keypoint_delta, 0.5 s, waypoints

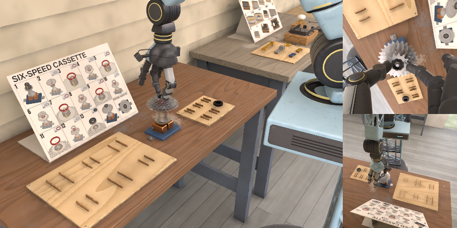R -35 536 1102, -4 100 -3, -48 1 87, 33, tips 0 -31 175, 30 103 172, 0 25 176, -30 103 172. Camera 693, 0 50 87, 100 0 0

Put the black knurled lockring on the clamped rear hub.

R500500500515500472485501527t500486501i500522485m500518502r500521485
